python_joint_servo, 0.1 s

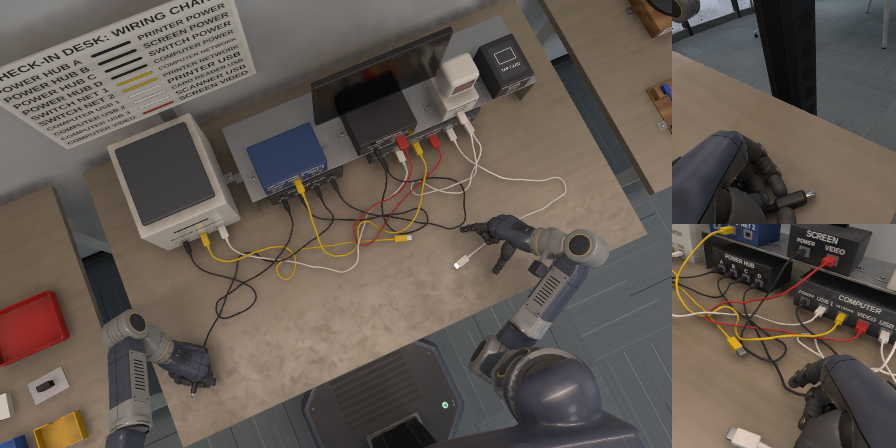R joints 74 10 -15 104 52 -114 -39, 317 -339 820, -10 46 -88, 98 21 0, 71, tips 16 -12 123, 15 106 123, 6 43 74, -10 40 66, -21 39 59. L joints 62 69 -108 63 102 -104 -107, 314 378 759, -41 24 -88, 52 86 0, 3, tips 17 -33 106, 18 -59 108, 6 -43 74, -10 -41 66, -22 -40 59. Torso joints 538. Base. Camera 302 36 1996, 17 -8 -98, -42 -91 0
right.servo_j([1.285, 0.178, -0.256, 1.807, 0.916, -1.998, -0.683])
right.gripper.move(0.071)
right.move_thumb(0.016, -0.012, 0.123)
right.move_index(0.015, 0.106, 0.123)
right.move_middle(0.006, 0.043, 0.074)
right.move_ring(-0.010, 0.040, 0.066)
right.move_little(-0.021, 0.039, 0.059)
left.servo_j([1.083, 1.209, -1.884, 1.095, 1.783, -1.817, -1.873])
left.gripper.move(0.003)
left.move_thumb(0.017, -0.033, 0.106)
left.move_index(0.018, -0.059, 0.108)
left.move_middle(0.006, -0.043, 0.074)
left.move_ring(-0.010, -0.041, 0.066)
left.move_little(-0.022, -0.040, 0.059)
torso.move(0.538)
base.move(0.000, 0.000, 0.000)

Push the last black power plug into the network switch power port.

right.move_middle(0.007, 0.043, 0.074)
left.gripper.move(0.001)
left.move_thumb(0.017, -0.034, 0.106)
left.move_index(0.019, -0.056, 0.108)
left.move_middle(0.006, -0.044, 0.074)
left.move_little(-0.021, -0.040, 0.060)
